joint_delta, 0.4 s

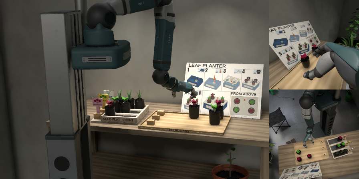R joints -48 71 118 -65 61, 372 404 156, -6 73 -68, 100 7 -1, 72, tips 15 3 124, 21 90 125, 4 90 125. Torso joints 865. Base. Camera 363 -1516 634, -12 97 -22, 99 11 -4

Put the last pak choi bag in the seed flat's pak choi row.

R597494447557499501t500500500i500500500m500500500 B500500500
